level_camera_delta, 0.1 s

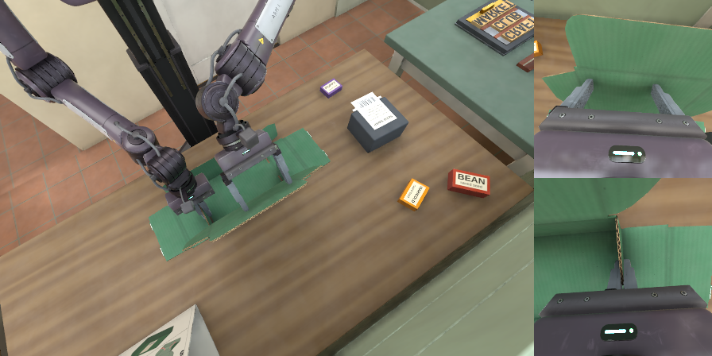R -242 714 220, 16 95 -26, -85 0 -53, 3. L -54 534 209, 36 75 -56, -85 0 -53, 100. Base. Camera 732, -9 91 41, 100 9 0

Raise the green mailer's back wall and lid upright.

R499511500501499501501 L510508485500500500500 B500500500
